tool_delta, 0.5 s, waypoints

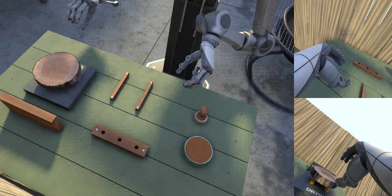R -257 616 752, -34 53 -78, -21 -85 -48, 59, tips 12 13 134, 25 89 135, 7 88 135, -12 89 131. L 159 617 482, -72 64 -28, -36 1 93, 50, tips 13 -17 134, 26 -83 135, 7 -84 135, -11 -43 72. Base. Camera 791, 4 85 53, 100 -4 0

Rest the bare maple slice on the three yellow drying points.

done
